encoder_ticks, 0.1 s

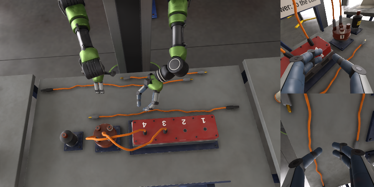R joints -15 -18 101 5 -112 17, 294 -171 71, 18 -7 -98, 98 0 18, 25, tips 0 -22 146, 12 21 146, -12 21 147. L joints -5 -18 96 59 -71 5, 443 40 147, 73 -48 -49, -65 -71 -27, 25, tips 0 22 145, 12 -21 146, -12 -20 146. Torso joints 809. Base. Camera 780 28 1040, -41 0 -91, 6 100 -3
1876,1838,3200,2101,772,2245,25,0,-22,146,12,21,146,-12,21,147,1987,1842,3143,2715,1240,2108,25,0,22,145,12,-21,146,-12,-20,146,809,0,0,2048

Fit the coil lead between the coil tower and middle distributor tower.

1815,1837,3198,2144,766,2309,25,0,-22,146,12,20,146,-12,21,147,2111,1821,3194,2569,1048,2090,25,0,21,145,12,-21,147,-12,-20,146,809,0,0,2048
